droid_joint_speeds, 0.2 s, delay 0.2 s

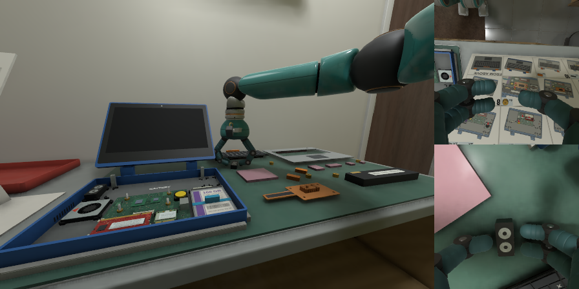R joints 99 51 -68 73 86 -89 -18, 611 -191 13, 0 0 -100, 49 87 -1, 30, tips 0 -24 130, 12 23 131, -12 23 130. L joints 108 104 -52 119 118 -108 -42, 371 342 248, 0 1 -100, 1 100 1, 24, tips 0 22 129, 12 -20 131, -12 -20 130. Torso joints 400. Base. Camera 188 -24 163, 95 -25 -18, -25 -97 0

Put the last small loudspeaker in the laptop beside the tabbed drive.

[0.00, 0.00, 0.00, 0.00, 0.00, 0.00, 0.00, 0.85, 0.000, 0.006, 0.001, 0.000, -0.013, 0.000, 0.000, -0.013, 0.000, 0.00, 0.00, 0.00, 0.00, 0.00, 0.00, 0.00, 0.81, 0.000, 0.000, 0.000, 0.000, 0.000, 0.000, 0.000, 0.000, 0.000, 0.000, 0.000, 0.000, 0.00]
